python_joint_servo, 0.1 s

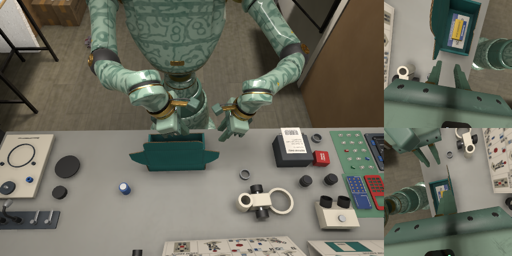R joints 77 -3 -40 62 108 -130 5, 561 35 1088, -2 39 -92, 100 1 -2, 0. L joints 65 36 -53 93 114 -111 -7, 519 156 998, 4 -35 -94, -100 0 -4, 31. Torso joints 360. Base. Camera 918 52 1683, -52 1 -85, 2 100 0
right.servo_j([1.336, -0.045, -0.702, 1.076, 1.886, -2.265, 0.096])
right.gripper.move(0.000)
left.servo_j([1.135, 0.624, -0.922, 1.615, 1.991, -1.944, -0.126])
left.gripper.move(0.031)
torso.move(0.360)
base.move(0.000, 0.000, 0.000)

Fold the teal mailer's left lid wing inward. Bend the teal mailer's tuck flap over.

right.servo_j([1.351, -0.140, -0.682, 0.920, 1.724, -2.131, -0.051])
right.gripper.move(0.001)
left.servo_j([1.155, 0.565, -0.886, 1.447, 1.976, -1.926, -0.255])
